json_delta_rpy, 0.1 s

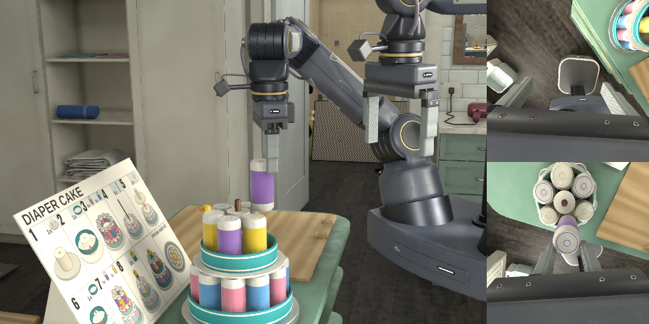R 485 -99 298, 0 0 -100, -38 -92 0, 38. L 416 162 375, 0 0 -100, 0 -100 0, 110. Base. Camera 1102 884 576, -48 -85 -23, -87 50 -2

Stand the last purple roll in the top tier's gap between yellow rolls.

{"right": {"position": {"x": 0.4, "y": -0.3, "z": -14.2}, "grip": 0.28}}
